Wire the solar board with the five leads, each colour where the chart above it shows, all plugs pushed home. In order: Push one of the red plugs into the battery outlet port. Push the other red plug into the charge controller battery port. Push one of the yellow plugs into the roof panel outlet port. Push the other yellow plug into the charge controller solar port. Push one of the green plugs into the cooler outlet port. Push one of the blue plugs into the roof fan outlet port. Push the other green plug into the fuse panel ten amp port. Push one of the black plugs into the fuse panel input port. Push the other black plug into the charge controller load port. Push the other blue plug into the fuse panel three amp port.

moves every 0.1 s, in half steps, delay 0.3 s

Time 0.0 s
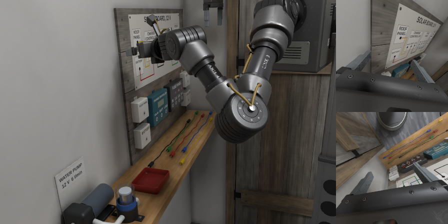C518 R557516617500600500437500423110e623424607 L478529505456515588589501545110e539561411

hold
B497500497
B490500490
B479500479
L507496498 B468501468
R512496496 L511494497 B458502458
R514494496 B450502450
L507496498 B443503445
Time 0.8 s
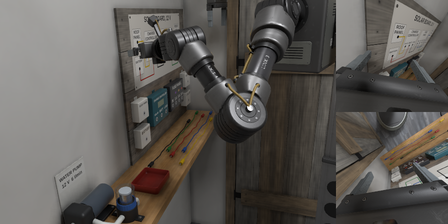C518 R563516617500600500434500425110e628424605 L481530508459515590591500541110e540561411

B436504437
R501500496 B432504433
L501500498 B429504432
B429505431
B429505430
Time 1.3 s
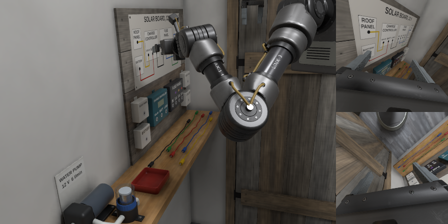C518 R607516609500600500420500440110e664424586 L504529519478515596597501522110e541561412

B433504434
B437504440
R493500502 B443503444
B449503451
L497502501 B458502460
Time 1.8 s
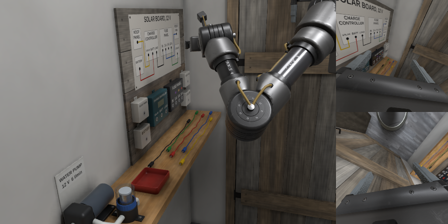C518 R656515586499600500408500461110e706424550 L535529524502515599600501498110e543561412

B468501469
R496502505 L497502503 B478501480
B489501489
L494504504 B498501500
R495504509 B501501510
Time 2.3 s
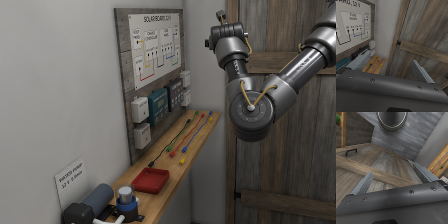C518 R683515566500600501403500475110e729424521 L553529523517515597599501483110e545561412

B500501520
B500501530
R501496492 L501496492 B500501541
R498496493 L499496491 B500501550
B500501558
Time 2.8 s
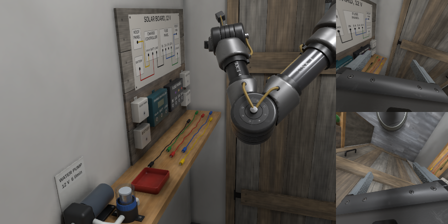C518 R678516566500600500404500473110e728424519 L550530519514515598599501486110e546561407

R496502501 B500501566
R497502501 L497502501 B500501572
B500501577
B500501580
L501498496 B499501583
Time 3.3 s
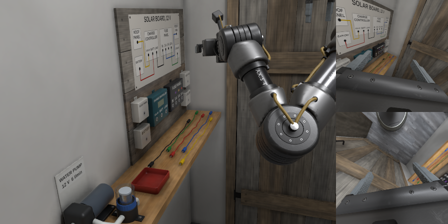C518 R652516561500600500411500454110e712424526 L537529490494515599600501506110e554561382

B499501585
R500500500 B499501585
B500501584
B500501580
B499501576
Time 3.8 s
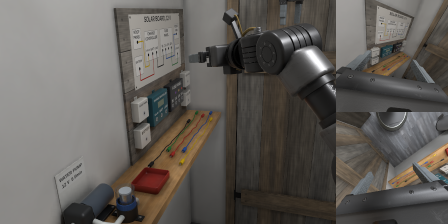C518 R617516547500600500429500430110e685424530 L528529444466515593594501535110e576561347

B499501570
L504498501 B499501564
B499501558
R501500503 B499501549
B499501540
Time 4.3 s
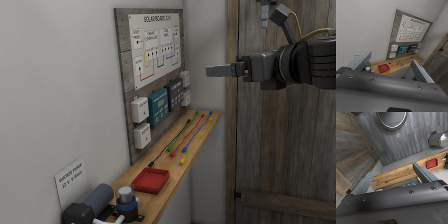C518 R590516524500600500450500413110e659424527 L532529401442515580581501559110e605561320

R501500504 L499500504 B499501530
R503500505 B499501520
B500501510
L501498504 B505501502
B517501498
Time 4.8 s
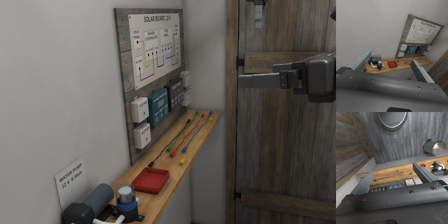C518 R578516509500600500464500407110e645424521 L539529379430515570571501570110e626561309

B532501494
B545500487
B555499483
R487506508 B561499484
B564498486
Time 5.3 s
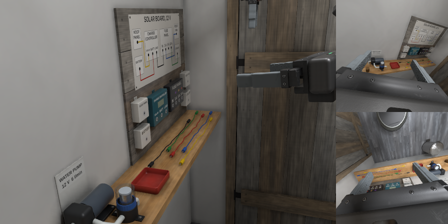C518 R570515509499600500467500406110e636424522 L534528378428514568569501572110e624561309

B560498487
B553498489
B544498492
B531498494
L507498498 B516498496
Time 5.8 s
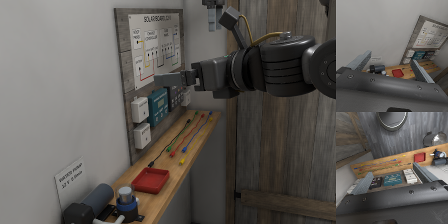C518 R541516524500600500464500407110e610424534 L501529394431515570571501570110e592561321

hold
hold
hold
hold
hold
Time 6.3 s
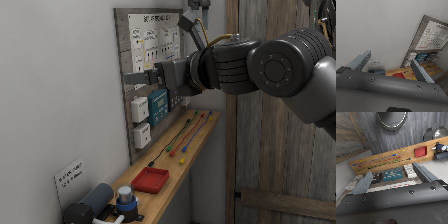C518 R532516530500600500462500408110e599424540 L489530401432515572573501569110e576561327

hold
hold
hold
hold
hold
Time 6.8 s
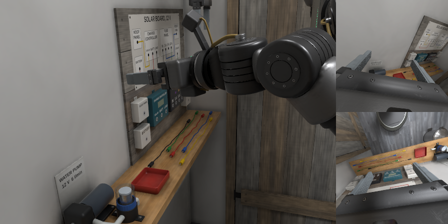C518 R532516529500600500462500407110e599424539 L490530400432515571572501569110e577561327

R497510497496508501500e493508521 B500500500
R496524494492516499500e486520544
R494540494485526499500e475536570
R494552492483532501500e470546579
R492560493481536500500
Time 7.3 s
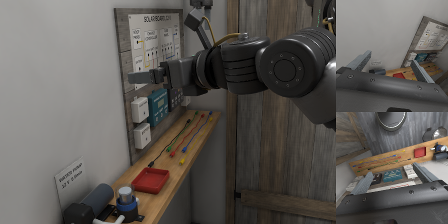C518 R533516528499600499460498409110e599424540 L491529399432515571572501569110e577561327

R492564491479538499500e470556577
R490566492479538499500e470564579
R487568494479538499490e472570577
R486570498480538498500e473580575
R485574499480538498479e476584572
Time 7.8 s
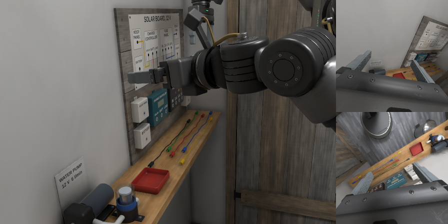C518 R531530526497599484436486425110e592435558 L491529400432515571572501569110e577561327

R485576501479538499500e479582565
R482580503479536499489e484578556
R482582503478536497500e484586554
R482584504478536497489e488600557
R479588508478538497500e491604554
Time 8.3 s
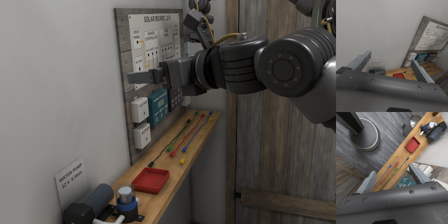C518 R527548526491595469415476452082e586454575 L491529400432515571572501569110e577561327

R475592511478538497489
R475594511478538495500
R475594511478536495489
R475598511480536496500
R473600512481536494489
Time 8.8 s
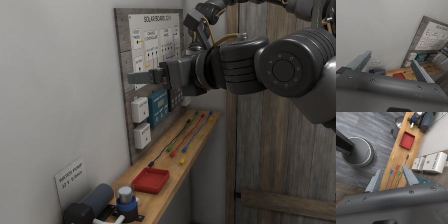C518 R522569528483588456405474485056e582477588 L491529400432515571572501569110e577561327

R472604514481536494500
R470606515479536493493
R468608515480536491500
R467606512482536492500
R465608510482536490500
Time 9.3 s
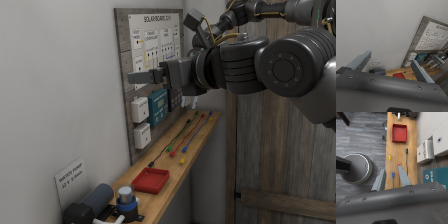C518 R515594530473581449404480519028e581501592 L491529399432515571572501569110e577561327

R466606506484536491500
R468590500487532489500
R472574495489526490500
R477548492492520493500
R486532491495514496500
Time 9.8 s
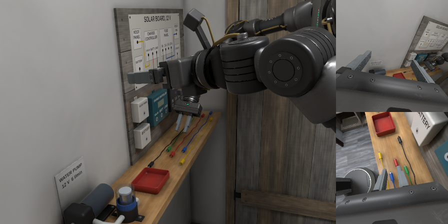C518 R507620533464576446413493549027e581526589 L491529400432515571572501569110e577561327

R491512495
R497504497500502500500
hold
hold
hold
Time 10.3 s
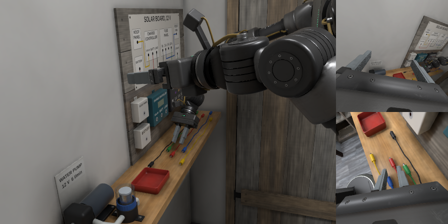C518 R503629532461575447420500559027e579537583 L491529399432515571572501569110e577561327

R492510491500502500500
R486520485499504502500
R481530475497504501500
R478534476
R481532475500502500500
R485528482
R489520488
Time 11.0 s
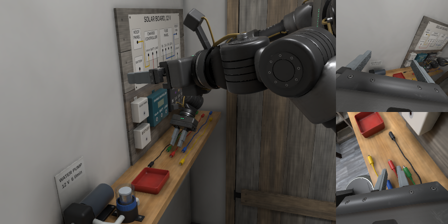C518 R501633529459575447421500561027e578540579 L491529400432515571572501569110e577561327

R492512491
R497506495
hold
hold
R500500500500500500473
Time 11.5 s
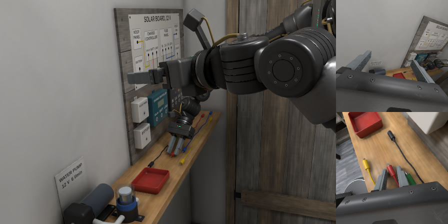C518 R497639525459575448421500562027e575546571 L491529399432515571572501569110e577561327

hold
hold
hold
R502498501
R504484506500504500500
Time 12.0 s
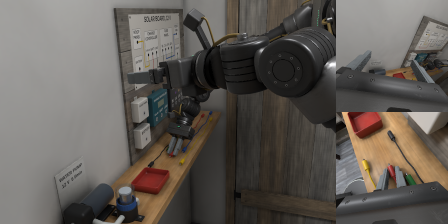C518 R497639525459575448421500562014e574546571 L491529400432515571572501569110e577561327

R506470508500510500500
R506456508500520500500
R506452502500528500500e516470541
R503450497499536502500
R499454489498540499500
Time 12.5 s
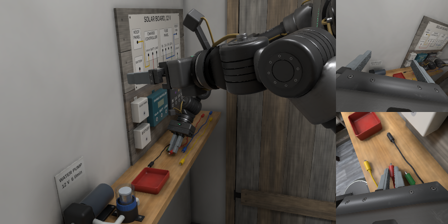C518 R498635526457575450424500565014e575544574 L491529399432515571572501569110e577561327

R496460486498542499500
R492466485500542500500
R491472482500542500500
R489474482500542500500
R489478482500542500500
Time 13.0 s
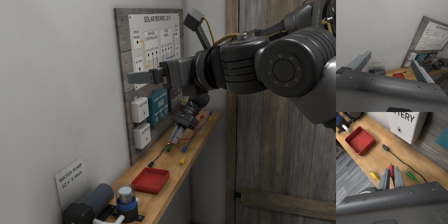C518 R498624524443575465448500585014e579539582 L491529400432515571572501569110e577561327

R487482481502542501500
R485484480502544501500
R483484482500544500500
R482486484500544500500
R480488485500542500500
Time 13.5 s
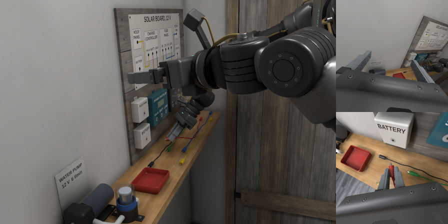C518 R495619520434574487481500598014e577541578 L491529400432515571572501569110e577561327

R475492486500542500500
R470496490500542500500
R466500495501538498500
R466504499503530499500
R471506505502520501500
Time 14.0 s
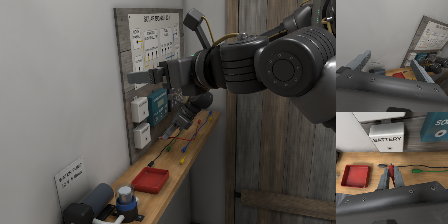C518 R490616516434574511517501599014e571546565 L491529400432515571572501569110e577561327

R479506506500512500500
R487502506
R493500502
hold
hold
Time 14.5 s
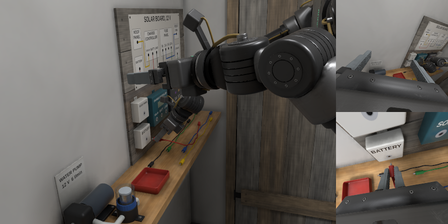C518 R483617516438575524536500593014e566549552 L491529399432515571572501569110e577561327

hold
R490500505501502503500
R479498508
R476498509
R479498508
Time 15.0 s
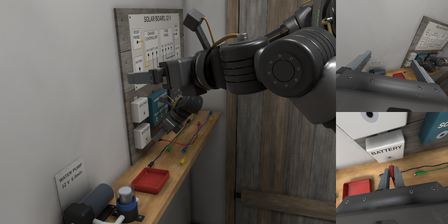C518 R482617517438575524536500593014e566548551 L491529399432515571572501569110e577561327

R481500506
R480498508
R475496511
R470494513
R473494512
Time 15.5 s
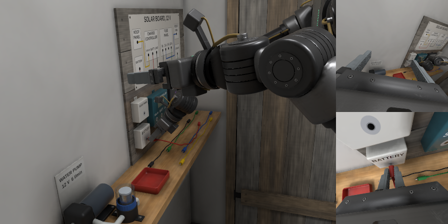C518 R478617518438575525537500593014e564547549 L491529399432515571572501569110e577561327

R480494510
R489494507
R497494503
R502496501
R504496499
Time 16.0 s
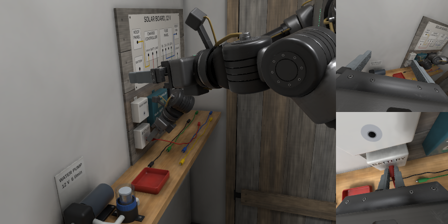C518 R476617519439575524536500593014e563546547 L491529399432515571572501569110e577561327

hold
R504494499
hold
hold
hold
R502494501500500500518
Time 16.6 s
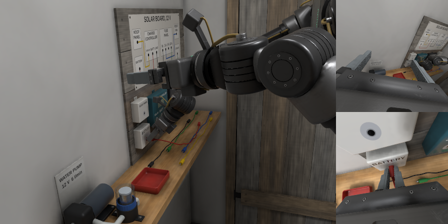C518 R476618519438574525537500593014e563546548 L490529400432515571572501569110e577561327

R499494502
hold
hold
R502502501
R504500499
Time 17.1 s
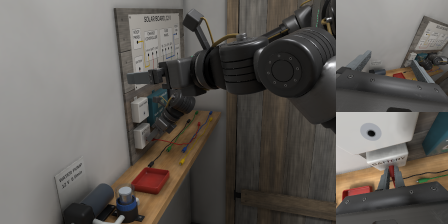C518 R476617519438574525537500593020e563546548 L491529400432515571572501569110e577561327

R516484495
R530466491
R539458496500508500500
R542462507499516502500
R547474537501528503500
